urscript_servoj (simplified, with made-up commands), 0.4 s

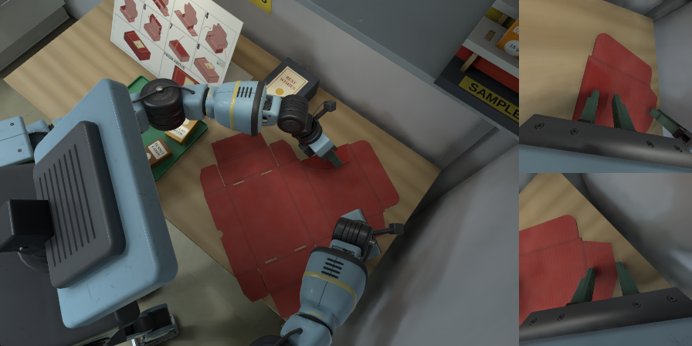R joints 137 21 -122 64 96 -49 49, 747 -194 17, 48 4 -87, -7 -99 -8, 38. L joints 116 8 -80 45 86 -53 39, 767 19 28, 45 -45 -77, -3 -87 49, 25. Torso joints 338. Base. Camera 379 -267 1003, 18 32 -93, 90 -43 3
right: servoj([2.3848, 0.3726, -2.1380, 1.1183, 1.6795, -0.8589, 0.8613])
right: rq_move(167)
left: servoj([2.0197, 0.1401, -1.3894, 0.7781, 1.5072, -0.9266, 0.6813])
left: rq_move(197)
set_torso([0.338])
set_base([0.000, 0.000, 0.0000])

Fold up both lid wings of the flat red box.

right: servoj([2.4097, 0.3807, -2.1259, 1.1236, 1.7357, -0.8461, 0.8365])
right: rq_move(172)
left: servoj([2.0085, 0.1277, -1.3872, 0.7534, 1.5153, -0.9225, 0.6623])
left: rq_move(196)
set_torso([0.337])
set_base([0.000, 0.000, 0.0005])
